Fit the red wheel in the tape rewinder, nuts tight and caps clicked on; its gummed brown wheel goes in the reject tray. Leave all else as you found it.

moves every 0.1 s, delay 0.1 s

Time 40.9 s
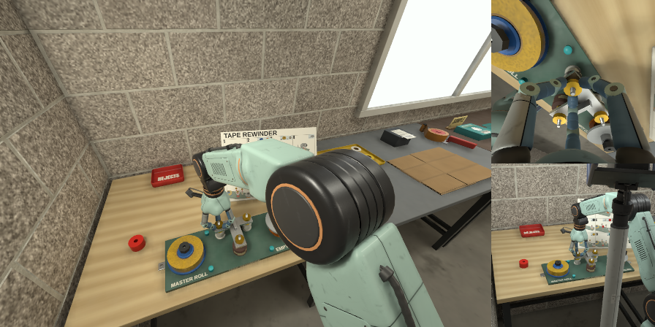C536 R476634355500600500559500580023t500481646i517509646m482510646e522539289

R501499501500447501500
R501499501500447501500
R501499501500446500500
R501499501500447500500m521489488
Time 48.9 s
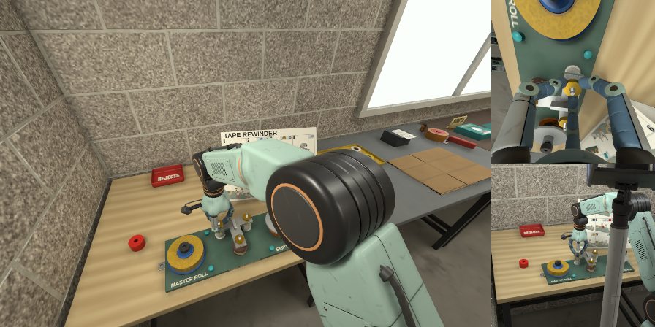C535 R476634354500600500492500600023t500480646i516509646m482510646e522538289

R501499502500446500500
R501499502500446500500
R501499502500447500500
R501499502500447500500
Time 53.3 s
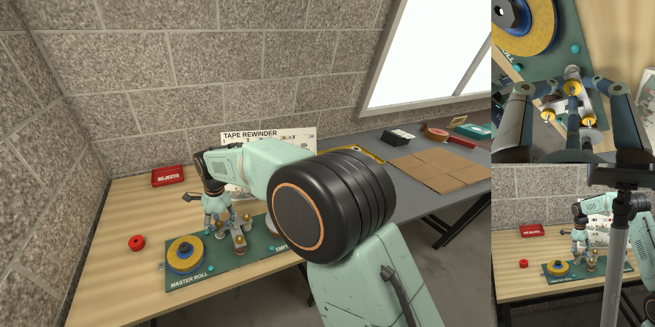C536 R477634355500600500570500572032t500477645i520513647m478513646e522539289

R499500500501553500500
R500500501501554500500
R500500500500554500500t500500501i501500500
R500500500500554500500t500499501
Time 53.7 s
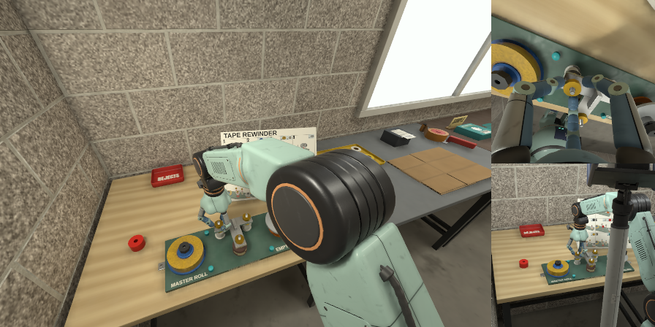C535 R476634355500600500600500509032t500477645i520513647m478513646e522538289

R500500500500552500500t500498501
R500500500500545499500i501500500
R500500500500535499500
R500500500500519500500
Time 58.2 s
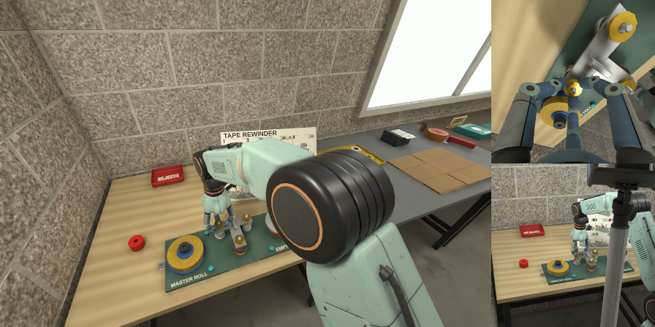C535 R477633355500600500540499408023t500481646i516510646m482510646e522539289

R499500500501503500500t500512494i485490492m515490492
R499500500501507500500t500504499i495496498m505496498
R499500501500517500500t500499500i501501500m499500500
R499500501500528500500t500497500i502502500m497501500
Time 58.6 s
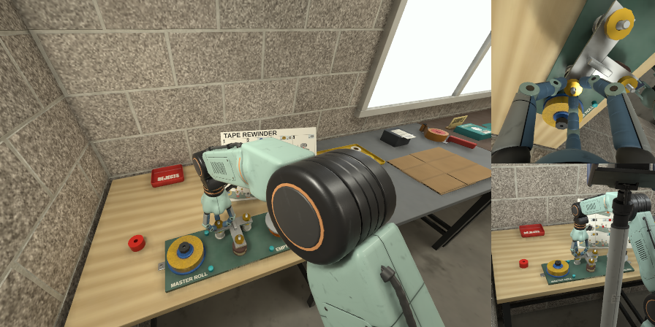C535 R476633355500600500532500405024t500480646i518509647m482512646e522538289

R500500501500540500500t500496500i502503500m496501500
R500500500500548500500
R500500500500551500500t500498500i501501499
R500500500500552500500
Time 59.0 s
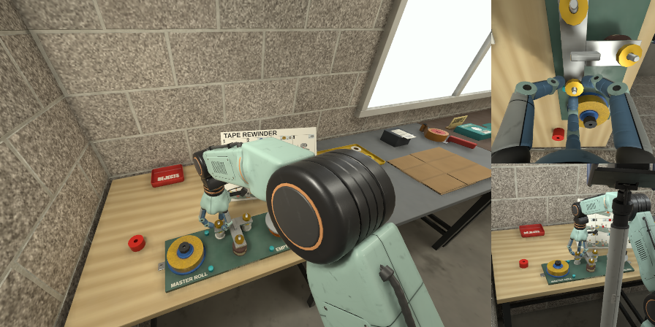C536 R476633355500600500461500408032t500476646i520512647m478513647e522539289

R500500500500553500500m500499500
R500500500500552499500i499500500
R500500499500552499500
R499500500501552500500
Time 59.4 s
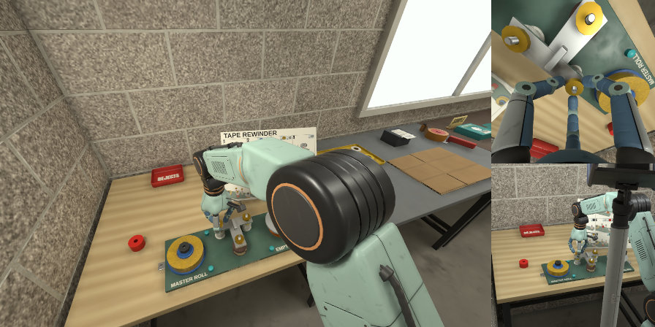C536 R476633355500600500411500455033t500476646i521512646m478512646e522539289

R500500500501552500500i500501500
R500500500500553500500t500499500
R500500500500552500500i501500500
R500500500500552500500i501500500m500501500
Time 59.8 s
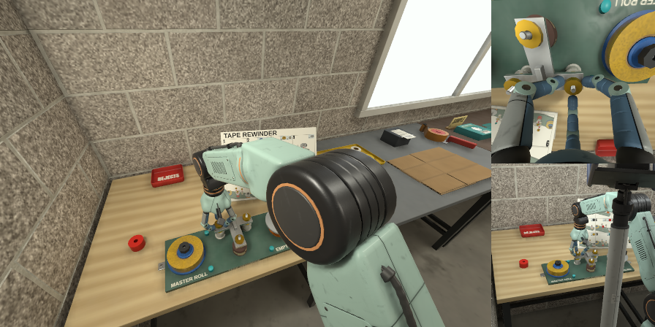C536 R476633355500600500405500532033t500476646i521513646m478512646e522538289

R500500500500553500500
R500500500500552500500t500499500i501500500
R500500500500552500500
R500500500500552500500
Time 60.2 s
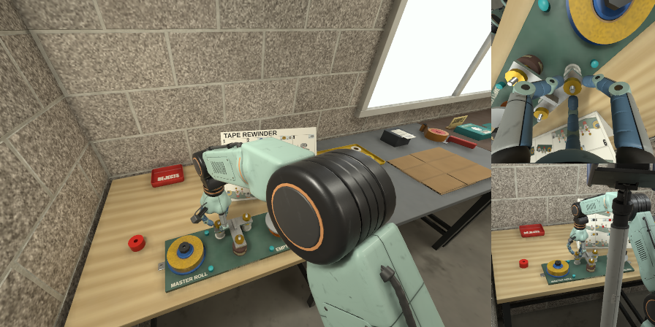C536 R476633355500600500457500590034t500475646i522513646m478513646e522538289

R501500500500552500500
R501500500500552500500
R500500500500552500500
R499500500500552500500
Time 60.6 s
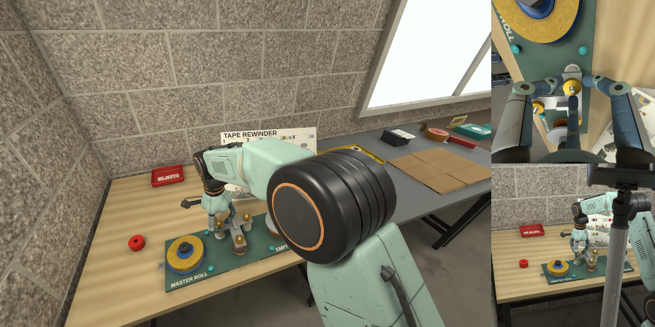C536 R477633355500600500534500594035t500474646i522513646m478513647e522538289

R500500500500552499500
R500500500500553499500
R500500500501552500500
R500500500501552500500
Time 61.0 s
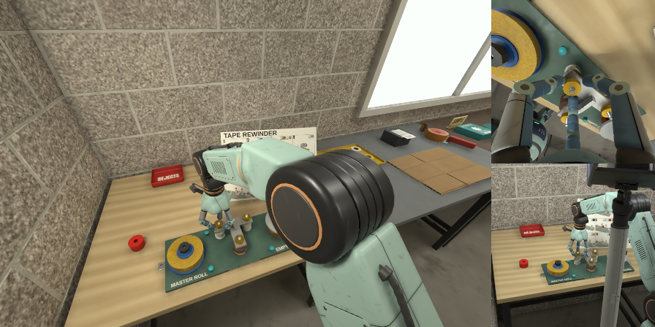C536 R476633355500600500591500541035t500474646i522513646m478513647e522539289

R500500500500552500500
R500500500500551500500
R500500500500544500500
R500500500500533499500
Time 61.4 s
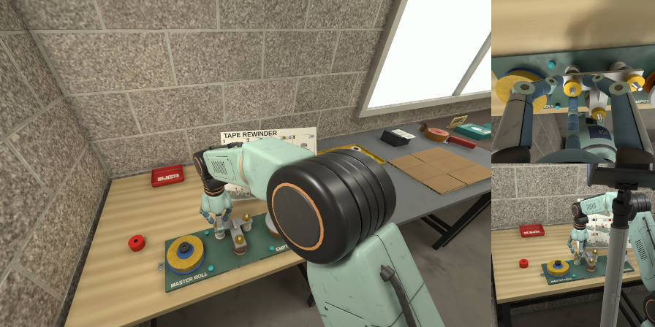C536 R476633355500600500594500466035t500474646i522513646m478513647e522538289

R500500500500518499500
R499500500500506500500
hold
hold
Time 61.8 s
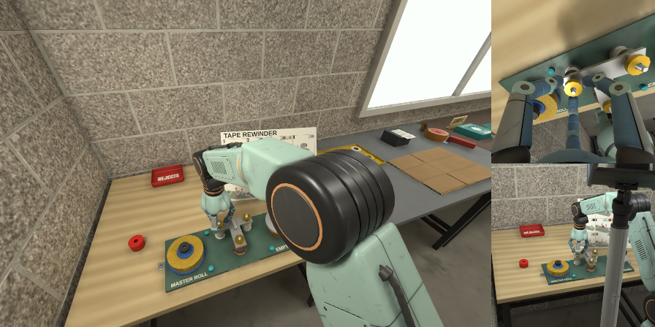C536 R476633355500600500584500445035t500474646i522513646m478513647e522539289

Rt500504500i496498500m504498500
R500500500500498500500
R500500500500494500500t500504500i496498500m504497500
R500500500500490500500t500504500i496498500m499500500
R500500500500481500500t500504500i498499500m500500499
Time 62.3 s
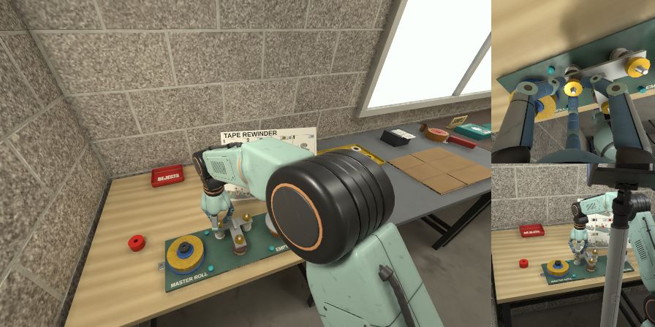C535 R476633355500600500587500450028t500478646i519511647m480511647e522539289

R500500500500471500500t500502499i497498498m505498498
R500500500500461500500t500507497i491494495m513493495
R501500500500453501500t500511495i486491492m518491492
R501499500500448501500t500512494i485490492m518491491
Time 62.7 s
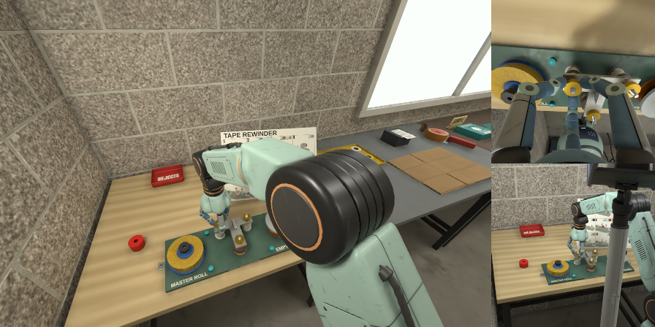C536 R476633355500600500600500498024t500480646i517510646m481510646e522539289

R500499500500447500500t500514493i484490491m519491490
R500499500500448500500t500516492i482490490m520490489
R500499501500448500500i481489489m521489488
R501499501500447500500
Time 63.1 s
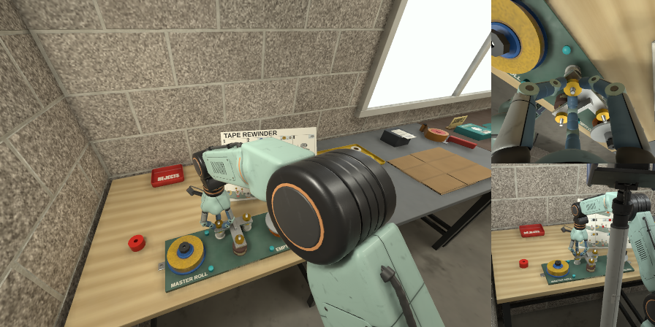C536 R476633355500600500572500570023t500480646i516509646m482509646e522538289

R501499501500448500500
R501498501499448500500
R501498501499448500500
R501499501500448501500
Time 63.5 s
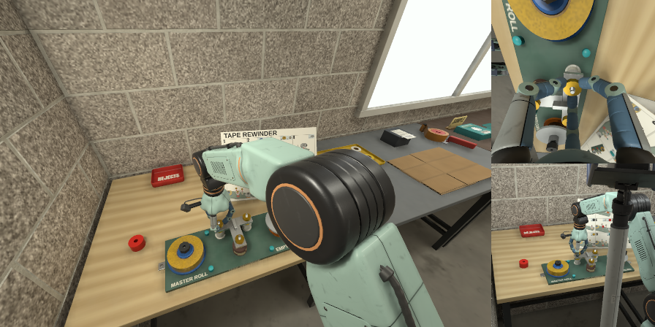C536 R476633354500600500490501600023t500480646i516509646m482509646e522539289

R501498501500447501500
R501498501500448500500
R501498501500448500500
R501498501500447500500
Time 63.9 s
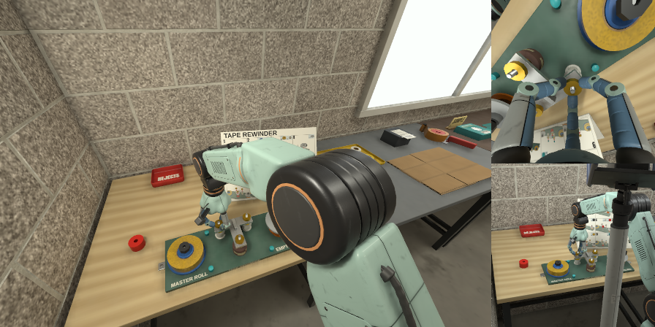C536 R476633354500600500428500570023t500480646i517509646m483509646e522538289

R500499501500447500500
R500500501500448500500
R501500501500448500500t500516492m519489490
R500500501500448500500
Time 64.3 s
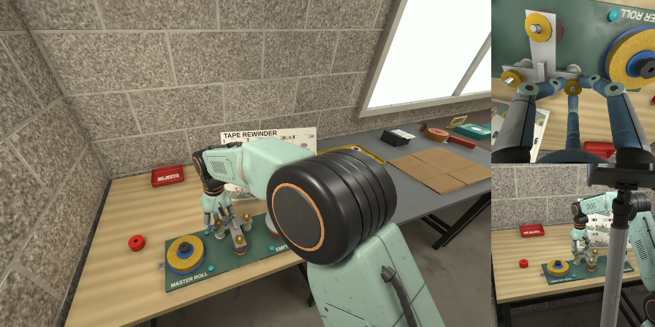C535 R476633355500600500401500487023t500480646i517509646m483510646e522538289

R500500501500449500500
R500500501500456500500
R500499501500467500500
R500499501500482500500i479490488m519487488
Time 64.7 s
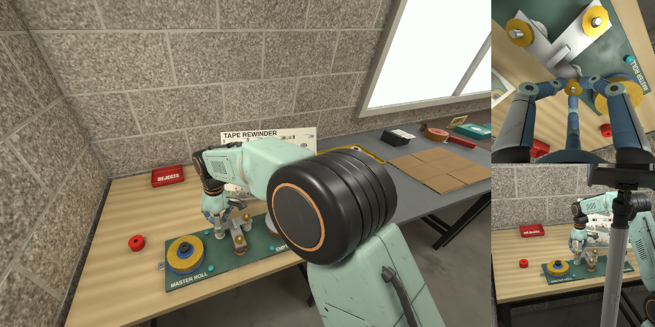C535 R476633354500600500426500433023t500481646i517509646m483510646e522538288

R500500501500494500500
hold
hold
R500492501i481489489m519489489
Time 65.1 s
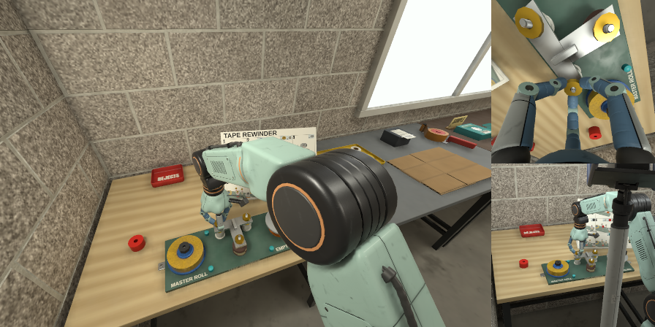C535 R476633354500600500433500425023t500481646i516510646m482510646e522538289

R500484501500503500500
R500479498500514500500t500514493i482490490m518489490
R501478495500527500500
R503482490500539500500t500513494i484492491m516490491
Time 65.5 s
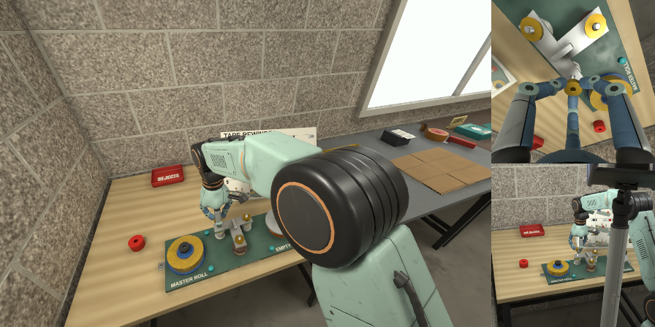C536 R477626354500600500423500436023t500481646i517510646m482510646e523536287

R504489486500547500500t500514493i482491490m518489490
R504493484500550500500
R504495484500551500500
R505496483500551500500
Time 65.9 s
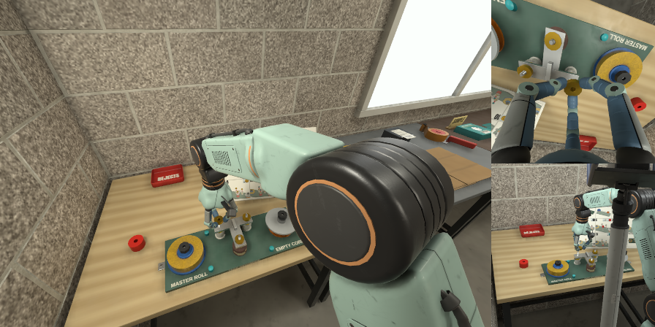C536 R478621348500600500400500502023t500481646i516510646m482509646e526531282

R505497483500551500500
R504499483500552499500
R504501483500552499500
R505502483500551500500
